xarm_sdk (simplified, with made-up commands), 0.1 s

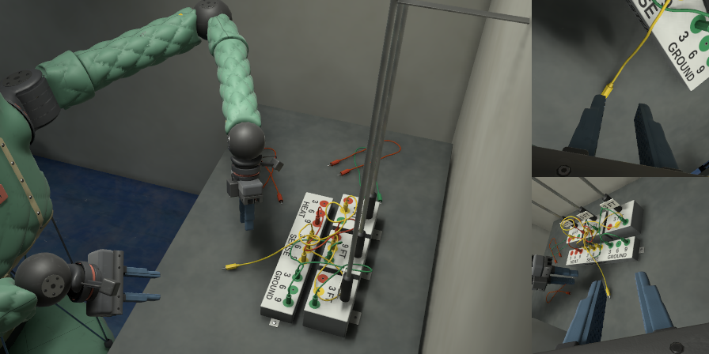R 629 -206 307, 60 58 -55, 31 -81 -50, 31. L 691 159 135, 10 -30 -95, 56 -77 31, 30. Base. Camera 1032 -835 1249, -21 71 -68, 95 30 1
right.set_servo_cartesian([629.5, -205.7, 307.1, -138.0, -41.7, -9.8])
right.set_gripper_position(236)
left.set_servo_cartesian([691.2, 158.5, 134.8, 162.0, 5.3, 34.6])
left.set_gripper_position(236)
base.move(0.0, 0.0, 0.0)

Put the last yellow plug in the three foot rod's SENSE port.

right.set_servo_cartesian([629.6, -205.8, 307.2, -137.9, -41.7, -9.8])
left.set_servo_cartesian([685.4, 150.7, 117.0, 165.1, 13.7, 39.3])
base.move(0.0, -0.1, 0.0)
